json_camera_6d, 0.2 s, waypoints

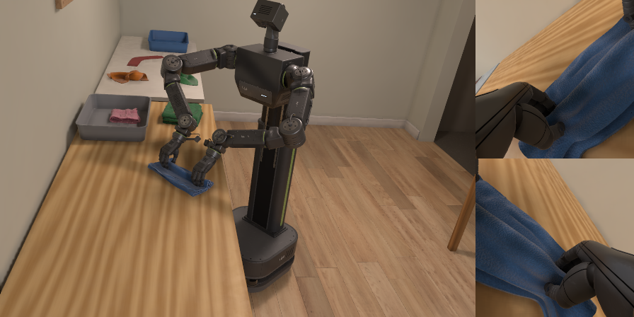R -294 32 1952, -12 90 42, -66 24 -71, 10, tips 13 33 102, 17 56 105, 3 55 105, -11 52 102, -23 52 92. L -160 96 1858, -13 90 42, 66 -24 71, 10, tips 15 -35 101, 18 -58 105, 3 -58 105, -11 -55 103, -23 -56 92. Base. Camera 964, 10 -89 -46
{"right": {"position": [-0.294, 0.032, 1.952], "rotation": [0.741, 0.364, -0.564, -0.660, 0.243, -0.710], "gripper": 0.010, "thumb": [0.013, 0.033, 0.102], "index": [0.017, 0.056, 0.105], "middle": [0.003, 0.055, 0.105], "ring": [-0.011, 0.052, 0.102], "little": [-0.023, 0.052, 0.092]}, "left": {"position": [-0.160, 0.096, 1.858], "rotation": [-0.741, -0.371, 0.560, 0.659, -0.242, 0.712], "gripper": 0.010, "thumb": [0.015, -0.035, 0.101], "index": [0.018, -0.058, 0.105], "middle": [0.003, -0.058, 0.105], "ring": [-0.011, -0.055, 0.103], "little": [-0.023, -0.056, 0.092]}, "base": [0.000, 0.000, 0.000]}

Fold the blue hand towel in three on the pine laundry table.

{"right": {"position": [-0.293, 0.035, 1.957], "rotation": [0.740, 0.366, -0.564, -0.662, 0.249, -0.707], "gripper": 0.000, "thumb": [0.016, 0.056, 0.090], "index": [0.017, 0.037, 0.099], "middle": [0.004, 0.046, 0.102], "ring": [-0.011, 0.050, 0.102], "little": [-0.023, 0.051, 0.092]}, "left": {"position": [-0.158, 0.100, 1.863], "rotation": [-0.741, -0.370, 0.560, 0.660, -0.251, 0.708], "gripper": 0.000, "thumb": [0.017, -0.054, 0.091], "index": [0.017, -0.039, 0.100], "middle": [0.004, -0.049, 0.103], "ring": [-0.011, -0.053, 0.102], "little": [-0.023, -0.053, 0.092]}, "base": [0.000, 0.000, 0.000]}
